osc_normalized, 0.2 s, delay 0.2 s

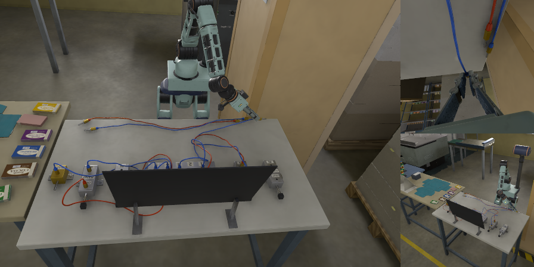R 440 309 1012, -3 75 -67, -99 -13 -10, 11. Base. Camera 1406 -137 1809, -72 14 -68, 11 99 9

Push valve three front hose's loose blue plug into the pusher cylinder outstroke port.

[0.101, -0.002, 0.182, -0.119, -0.122, 0.119, 0.99, 0.000, 0.000, 0.000]
